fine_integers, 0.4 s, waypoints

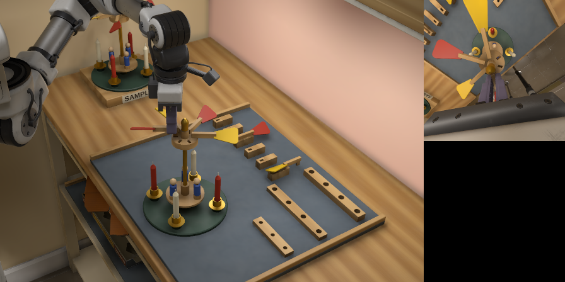R 540 -159 244, -1 -1 -100, -51 -86 1, 7. Base. Camera 69 -1061 973, 43 67 -60, 85 -52 2
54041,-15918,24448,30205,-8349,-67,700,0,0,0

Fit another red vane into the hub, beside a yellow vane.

54083,-15876,23642,30214,-8395,-56,0,-19,0,0
